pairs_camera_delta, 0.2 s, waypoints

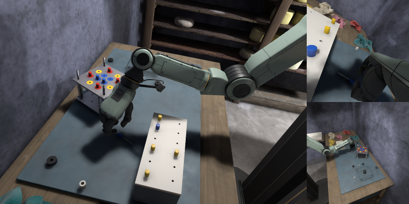R -125 97 728, -12 74 66, -62 46 -63, 11, tips 22 35 129, 23 78 131, 8 53 89, -13 49 80. Base. Camera 1493, 12 -75 -66

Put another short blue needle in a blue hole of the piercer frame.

position x=-2 y=+15 z=+13 rotation rx=+0.2 ry=-1.4 rz=-1.2 grip=+1 thumb thumb_x=+0 thumb_y=+0 thumb_z=+0 index index_x=+0 index_y=+0 index_z=+0 middle middle_x=+0 middle_y=+0 middle_z=+0 ring ring_x=+0 ring_y=+0 ring_z=+0 | base forward=+0 left=+0 turn_left=+0.0
